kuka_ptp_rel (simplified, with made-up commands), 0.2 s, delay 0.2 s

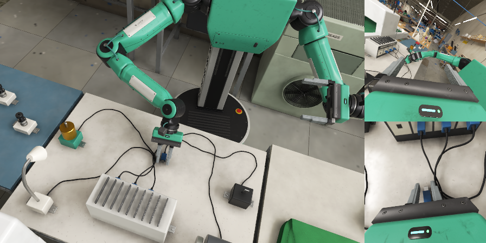R joints 55 48 -68 105 -147 71 63, 677 -261 24, 62 -5 -78, -8 -100 0, 29. L joints 49 30 -13 98 -61 80 -21, 586 150 374, -6 -100 -8, -94 3 35, 110. Torso joints 587. Camera 1196 -248 993, -59 4 -80, -9 99 11

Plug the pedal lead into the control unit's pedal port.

R: PTP_REL {A1 -0.44, A2 0.31, A3 0.00, A4 0.84, A5 -0.40, A6 0.25, A7 0.48}
